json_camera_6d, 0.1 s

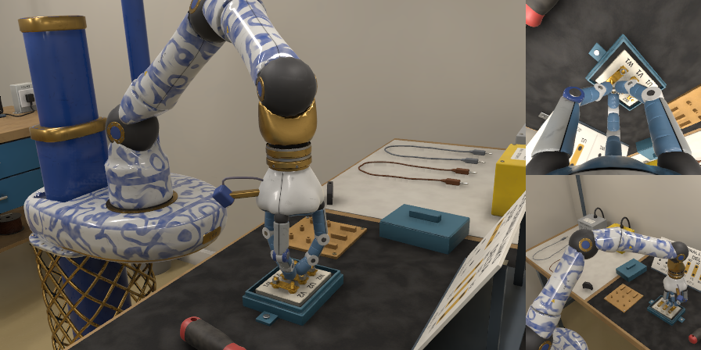R 41 128 702, 5 95 30, 35 -30 89, 7, tips 0 -11 146, 10 6 146, -10 6 146. Base. Camera 402, -5 -95 -31
{"arm": {"position": [0.041, 0.128, 0.702], "rotation": [-0.936, -0.066, 0.346, 0.349, -0.300, 0.888], "gripper": 0.007, "thumb": [0.000, -0.011, 0.146], "index": [0.010, 0.006, 0.146], "middle": [-0.010, 0.006, 0.146]}, "base": [0.000, 0.000, 0.000]}

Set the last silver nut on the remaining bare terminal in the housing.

{"arm": {"position": [0.041, 0.138, 0.701], "rotation": [-0.969, -0.026, 0.244, 0.241, -0.303, 0.922], "gripper": 0.000, "thumb": [0.000, -0.008, 0.145], "index": [0.006, 0.003, 0.144], "middle": [-0.005, 0.003, 0.144]}, "base": [0.000, 0.000, 0.000]}
